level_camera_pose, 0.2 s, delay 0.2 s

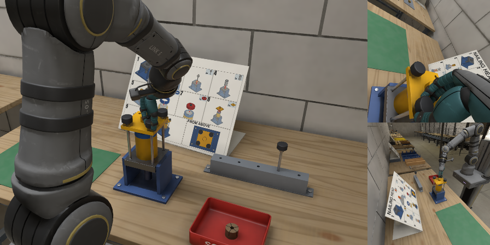R -77 387 720, 0 100 -1, -42 1 91, 20, tips 12 22 104, 19 55 105, 5 54 105. Base. Camera 605, 0 47 88, 100 0 0
R481597430500600499458501591020t500500500i500500500m500500500 B500500500

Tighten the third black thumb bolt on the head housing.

R480597430500600499519501598004t504531487i498484494m500486493
